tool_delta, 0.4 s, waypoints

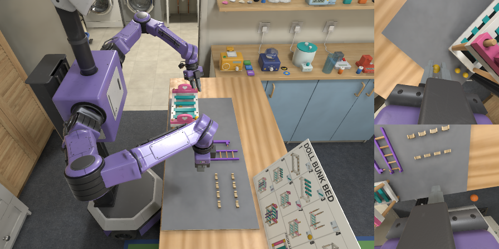R 42 735 482, 0 100 0, 1 0 -100, 0. L 43 814 1032, 19 94 -29, -83 0 -55, 20. Base. Camera 926, -1 72 69, 100 1 0

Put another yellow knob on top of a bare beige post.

R500500500 L518497427515500460480 B500500500
